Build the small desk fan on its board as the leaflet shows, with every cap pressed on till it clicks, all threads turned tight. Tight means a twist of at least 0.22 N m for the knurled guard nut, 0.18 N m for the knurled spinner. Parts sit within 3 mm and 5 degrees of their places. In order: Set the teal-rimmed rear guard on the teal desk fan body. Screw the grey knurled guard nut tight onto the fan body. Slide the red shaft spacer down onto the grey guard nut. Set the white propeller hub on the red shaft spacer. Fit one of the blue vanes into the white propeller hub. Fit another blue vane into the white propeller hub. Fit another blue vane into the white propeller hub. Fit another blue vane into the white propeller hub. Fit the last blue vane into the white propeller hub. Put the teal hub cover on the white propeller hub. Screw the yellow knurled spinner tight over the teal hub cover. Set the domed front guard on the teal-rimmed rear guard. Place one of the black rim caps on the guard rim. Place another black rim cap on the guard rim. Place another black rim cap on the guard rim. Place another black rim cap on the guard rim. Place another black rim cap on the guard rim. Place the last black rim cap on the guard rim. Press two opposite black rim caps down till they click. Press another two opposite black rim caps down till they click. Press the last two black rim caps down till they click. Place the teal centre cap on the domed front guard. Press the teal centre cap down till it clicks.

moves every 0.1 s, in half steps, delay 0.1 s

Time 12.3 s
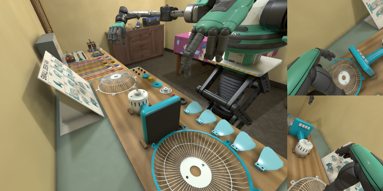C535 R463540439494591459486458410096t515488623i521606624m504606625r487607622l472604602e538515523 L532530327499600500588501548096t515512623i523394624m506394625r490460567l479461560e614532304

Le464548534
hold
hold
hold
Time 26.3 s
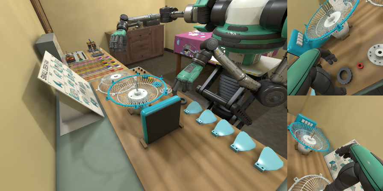C535 R463550437494591458487458410096t515488623i521606624m504606625r487607622l472604602e537517522 L536586378500600500587500549072t515497624i524410625m506410625r490460566l478461559e623587365

hold
L496532498t500495500i500504500m500504500
L495562497t500494500i500505500m500505500
L497562496t500494500i500505500m500505500e529504485
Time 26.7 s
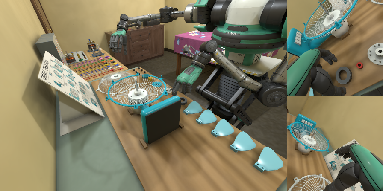C535 R463550437494591458487458410096t515488623i521606624m504606625r487607622l472604602e537517522 L536588378500600500587500549070t515496624i524411625m506411625r490460566l478461559e624587365

L501536498t500494500i500505500m500505500e516500479
L500516500t500495500i500505500m500505500e505500485
Lt500496500i500505500m500505500
Lt500496500i500505500m501505500
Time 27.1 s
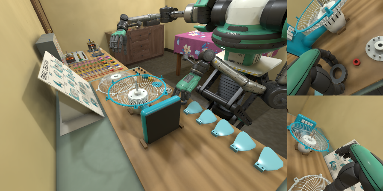C535 R463550437494591458487458410096t515488623i521606624m504606625r487607622l472604602e537517522 L536597378500600500587500549055t515488624i524419625m506417625r490460566l478461559e629587362

L502502501t500496500i500505500m501505500
Lt500496500i500505500m500505500
Lt500501500i500501500m500505500
Lm500505500
Lm500505500
